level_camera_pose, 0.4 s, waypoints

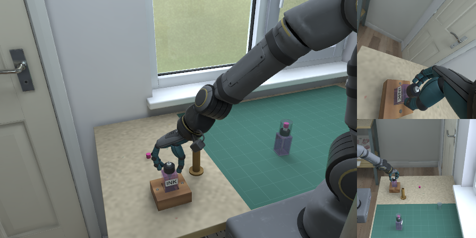R -34 419 533, 1 100 -1, -93 1 37, 37, tips 13 14 104, 20 64 105, 5 64 105. Base. Camera 518, -1 47 88, 100 3 0
R491605383501600499407501537037t500500500i500500500m500500500 B500500500

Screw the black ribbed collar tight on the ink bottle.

R491604383500600500400500498037
